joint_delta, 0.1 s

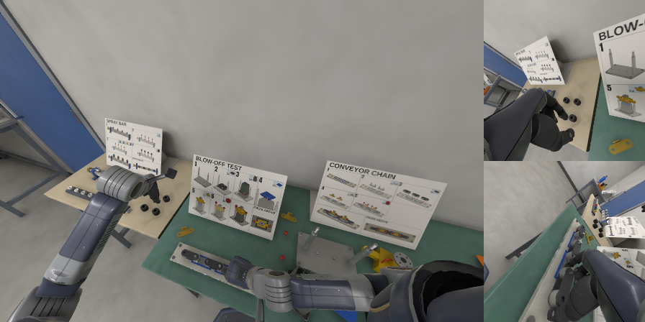R joints 69 39 -147 114 -8 -49 22, 268 -16 30, 24 -10 -97, 40 92 1, 55, tips 14 0 125, 15 94 126, 6 45 63, -10 43 56, -22 42 51. L joints 54 47 -65 112 22 -98 44, 493 261 242, 0 0 -100, -95 -32 0, 8, tips 15 -30 124, 16 -63 125, 7 -43 74, -10 -40 66, -22 -39 60. Torso joints 718. Base. Camera 116 -9 735, 73 -8 -67, -11 -99 0

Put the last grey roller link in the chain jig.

R495504509520510482494501t500500500i500500500m500500501r500500500l501500500 L506484486500484512500499t500499500i500500500m500500500r500500499l501500500 B500500500
